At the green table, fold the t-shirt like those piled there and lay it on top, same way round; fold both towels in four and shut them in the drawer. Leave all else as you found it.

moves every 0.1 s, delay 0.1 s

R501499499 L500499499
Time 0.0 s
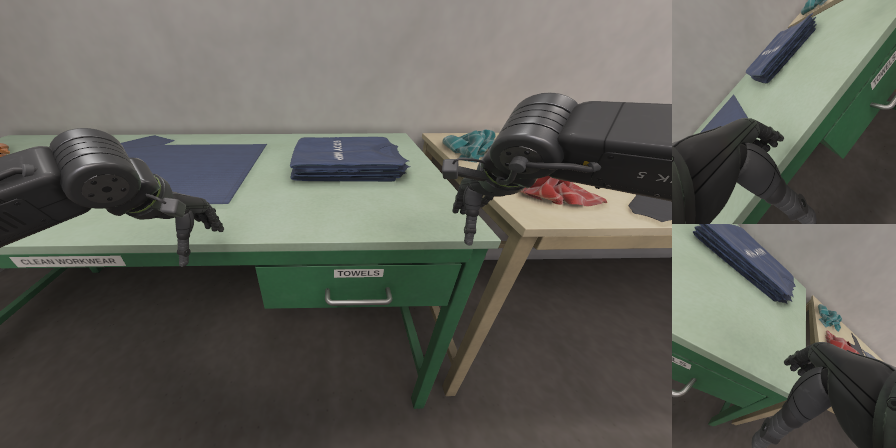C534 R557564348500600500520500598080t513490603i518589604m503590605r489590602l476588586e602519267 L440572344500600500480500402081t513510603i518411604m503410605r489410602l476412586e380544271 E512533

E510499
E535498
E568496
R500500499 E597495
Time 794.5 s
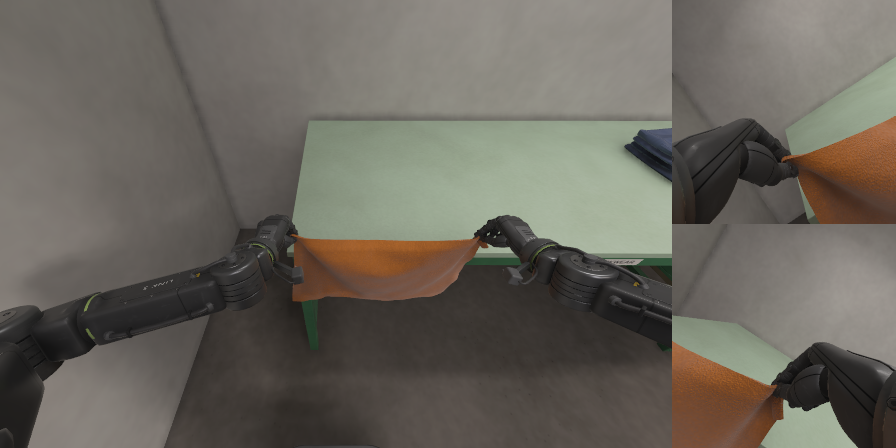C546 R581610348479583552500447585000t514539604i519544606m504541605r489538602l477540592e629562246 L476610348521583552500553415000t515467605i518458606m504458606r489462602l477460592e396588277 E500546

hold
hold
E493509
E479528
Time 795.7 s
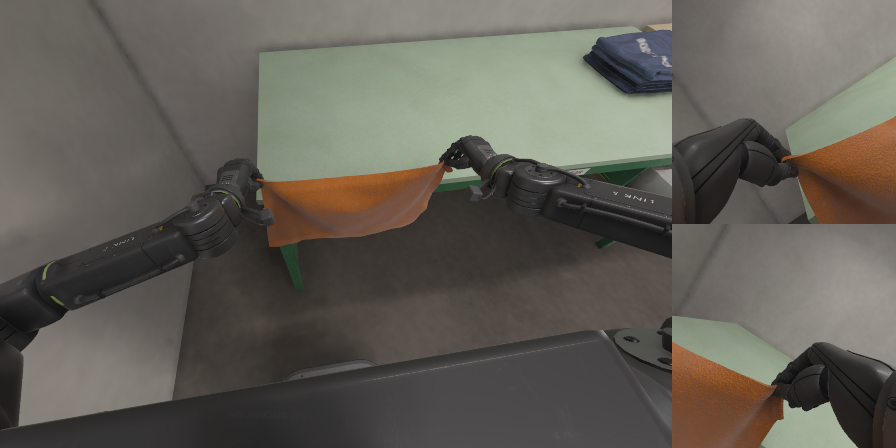C557 R562606361472583548487447584000t514539604i519544606m504541605r489538602l477540592e625558268 L458606346513583554513553416000t515467605i518458606m504458606r489462602l477460592e390584264 E491557

hold
hold
hold
B501500500
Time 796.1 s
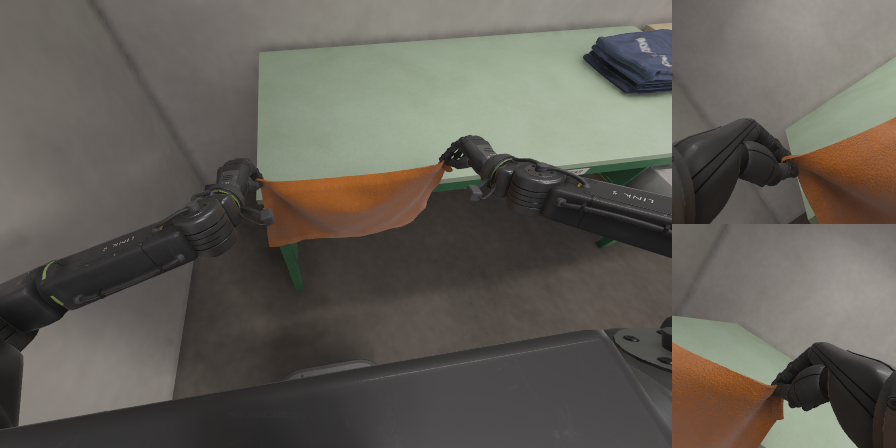C557 R562606362472583548487447584000t514539604i519544606m504541605r489538602l477540592e625558268 L458606346513583554513553416000t515467605i518458606m504458606r489462602l477460592e390584264 E491557

B507500500
B517500500
B528500500
B538500500
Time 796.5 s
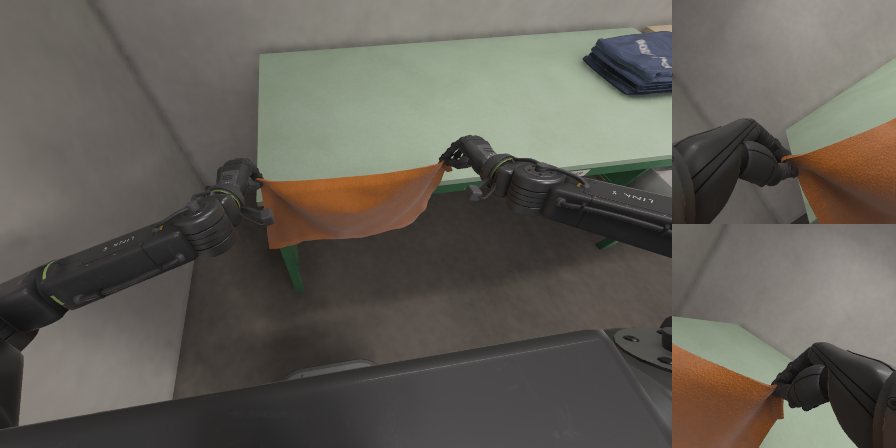C557 R562606362471583548487447584000t514539604i519544606m504541605r489538602l477540592e625558270 L458606346513583554513553416000t515467605i518458606m504458606r489462602l477460592e389584266 E491557

B546500500
B551500501
B554500501
B556499500
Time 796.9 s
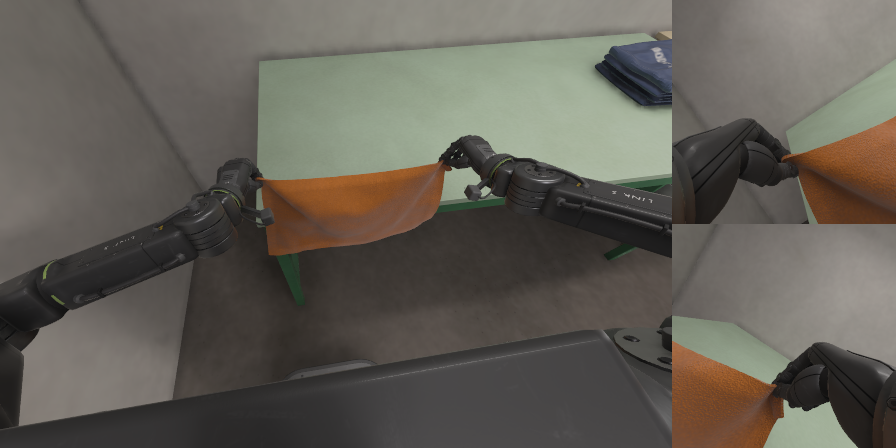C557 R562606362472583548487447584000t514539604i519544606m504541605r489538602l477540592e625558268 L458606346513583554513553416000t515467605i518458606m504458606r489462602l477460592e390584264 E491557

B556499500
R500499499 B553500501
B548500501
B542500500
